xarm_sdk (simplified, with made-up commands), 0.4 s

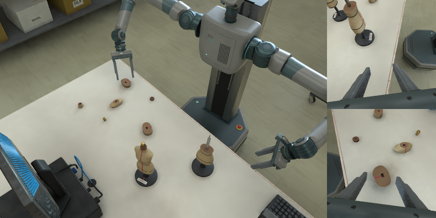R 441 -449 781, 35 47 -81, 80 -60 0, 87. L 486 488 853, 13 -54 -83, -97 -24 0, 67. Base. Camera 1288 579 2048, -49 -41 -77, -65 76 0
right.set_servo_cartesian([440.6, -449.4, 781.3, -180.0, -36.1, 52.9])
right.set_gripper_position(575)
left.set_servo_cartesian([486.3, 487.6, 852.5, -179.9, -34.1, -76.3])
left.set_gripper_position(447)
base.move(0.0, 0.0, 0.0)

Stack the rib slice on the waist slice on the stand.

right.set_servo_cartesian([453.5, -434.2, 752.5, -179.9, -36.1, 52.5])
left.set_servo_cartesian([486.5, 487.4, 852.4, -179.9, -34.1, -76.3])
base.move(0.0, -0.2, 0.0)
